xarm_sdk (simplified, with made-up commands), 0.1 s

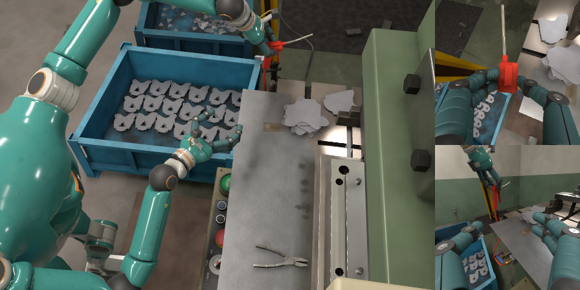R 510 269 1026, 53 85 -7, 85 -53 1, 78, tips 0 -48 145, 12 47 147, -12 47 147. L 614 539 1054, 51 27 -82, 31 -94 -13, 23, tips 0 21 144, 12 -19 146, -12 -19 146. Camera 590 -399 2011, -8 51 -85, 99 14 0
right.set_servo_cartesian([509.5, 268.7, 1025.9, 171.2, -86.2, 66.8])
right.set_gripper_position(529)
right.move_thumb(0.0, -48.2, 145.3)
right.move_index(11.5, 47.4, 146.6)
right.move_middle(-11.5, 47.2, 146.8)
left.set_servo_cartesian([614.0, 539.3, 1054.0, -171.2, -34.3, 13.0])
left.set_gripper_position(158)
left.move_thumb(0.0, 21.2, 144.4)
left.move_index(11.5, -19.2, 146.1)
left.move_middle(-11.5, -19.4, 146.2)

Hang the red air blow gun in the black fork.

right.set_servo_cartesian([510.1, 269.0, 1025.6, 171.4, -86.2, 66.6])
right.set_gripper_position(532)
right.move_thumb(0.0, -48.3, 145.3)
right.move_index(11.5, 47.7, 146.6)
right.move_middle(-11.5, 47.3, 146.7)
left.set_servo_cartesian([639.3, 551.9, 1039.3, -170.7, -34.3, 13.0])
left.set_gripper_position(59)
left.move_thumb(0.0, -8.8, 129.0)
left.move_index(11.5, 5.8, 135.3)
left.move_middle(-11.5, 6.5, 135.3)
